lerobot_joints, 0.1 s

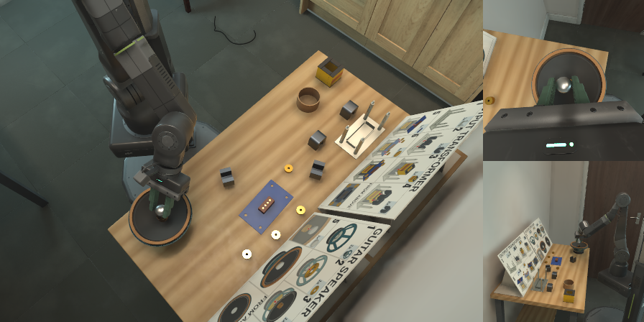R joints -37 15 118 -50 45 -74, 451 95 118, 48 -31 -82, -55 -84 0, 30. Torso joints 392. Camera 747 310 996, -42 0 -91, 7 100 -4
{"j1.pos": -37.4, "j2.pos": 15.3, "j3.pos": 118.5, "j4.pos": -49.7, "j5.pos": 45.0, "j6.pos": -73.5, "grip.pos": 27, "t1.pos": 392.2}

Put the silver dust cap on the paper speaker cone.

{"j1.pos": -36.1, "j2.pos": 16.0, "j3.pos": 120.2, "j4.pos": -52.5, "j5.pos": 43.2, "j6.pos": -70.9, "grip.pos": 24, "t1.pos": 392.3}
